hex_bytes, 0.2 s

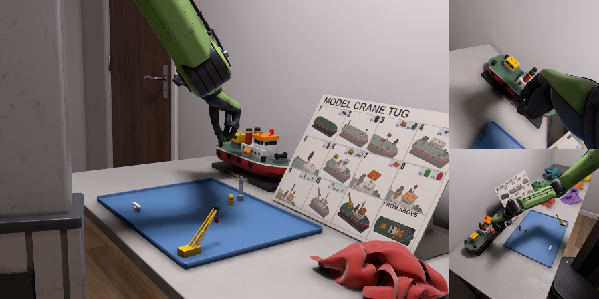R 4 264 1346, 4 100 0, 72 -3 69, 4, tips 15 37 124, 24 57 125, 6 56 125, -10 41 57. Base. Camera 397, 1 22 98, 100 -2 0

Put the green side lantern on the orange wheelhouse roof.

7689827558268029C3FFF800800800800800800800800800800800800800800800
